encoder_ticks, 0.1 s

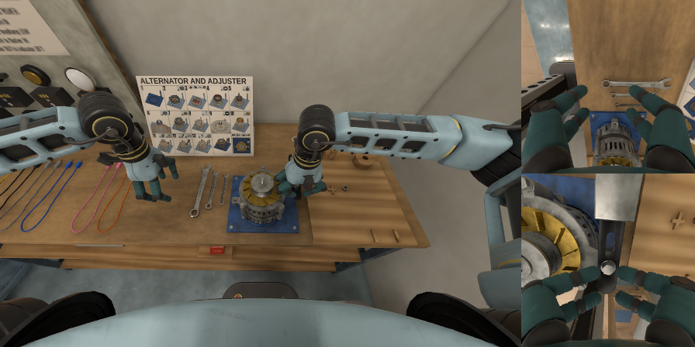R joints 90 41 -95 119 -90 87 -16, 380 -102 133, -3 0 -100, 8 -100 0, 17, tips 19 -16 109, 19 17 109, -19 17 109, -19 -16 109. L joints 108 73 -108 128 -86 86 54, 379 259 164, 1 0 -100, 100 0 1, 55, tips 19 35 132, 19 -36 131, -19 -35 131, -19 35 131. Torso joints 740. Base. Head 0 54. Camera 126 1 578, 58 0 -81, 0 -100 0
3077,2511,972,3405,1022,3033,1866,17,19,-16,109,19,17,109,-19,17,109,-19,-16,109,3277,2873,825,3503,1066,3029,2665,55,19,35,132,19,-36,131,-19,-35,131,-19,35,131,740,0,0,2048,2049,2667

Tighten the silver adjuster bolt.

3083,2522,965,3403,1014,3043,1427,17,19,-16,109,19,17,109,-19,17,109,-19,-16,108,3276,2873,824,3503,1065,3029,2665,55,19,36,131,19,-35,131,-19,-35,131,-19,34,131,740,0,0,2048,2048,2667
